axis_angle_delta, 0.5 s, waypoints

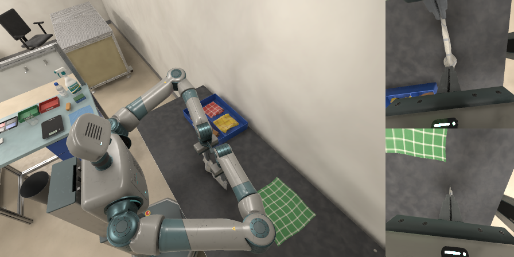R 516 -64 132, 0 0 -100, -98 -18 0, 2. L 488 87 132, 0 0 -100, -98 -18 0, 2. Base. Camera 320 -497 1150, 12 63 -77, 93 -35 -13

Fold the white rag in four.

right position: -4.3 -0.8 2.9; rotation: 0.59 -0.72 0.35 0.2; gripper: 0.0
left position: -4.3 -0.7 2.9; rotation: 0.64 0.76 0.11 0.2; gripper: 0.0
base: 0.0 0.0 0.0
